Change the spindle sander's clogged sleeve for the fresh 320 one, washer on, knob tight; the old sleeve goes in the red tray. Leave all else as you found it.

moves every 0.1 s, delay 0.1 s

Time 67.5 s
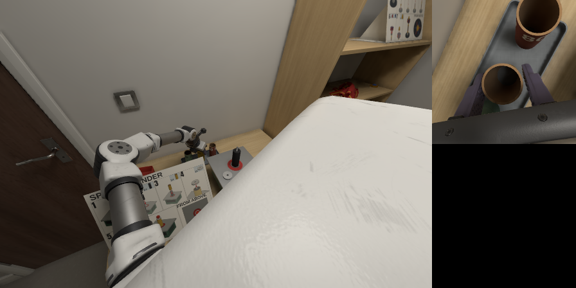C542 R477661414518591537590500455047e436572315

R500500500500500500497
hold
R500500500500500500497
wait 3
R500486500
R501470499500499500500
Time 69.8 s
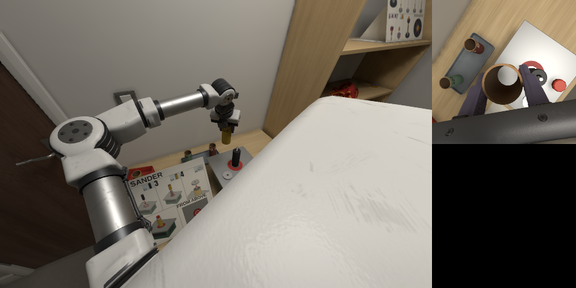C542 R515598385513591539595500470043e434551308

R532499476500497500500e513506512
R520513485e506516511
R508519495
R500515500
hold
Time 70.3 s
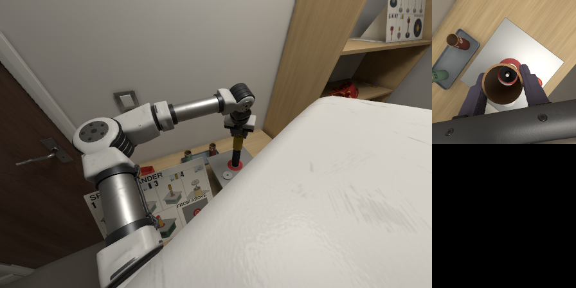C542 R526601377511591540596500473043e439555313

hold
hold
R500501500
hold
hold
hold
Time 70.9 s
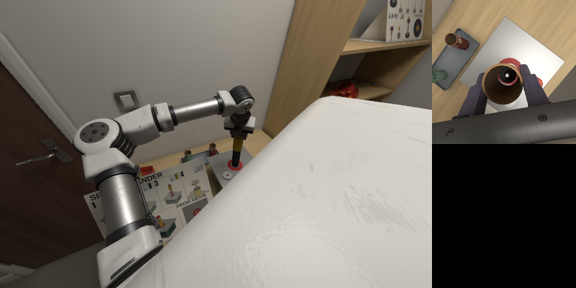C542 R525602377512591539596500473043e439555313

hold
R500505500
R500510501
R500513501
R500514501
R500520500
R500527500
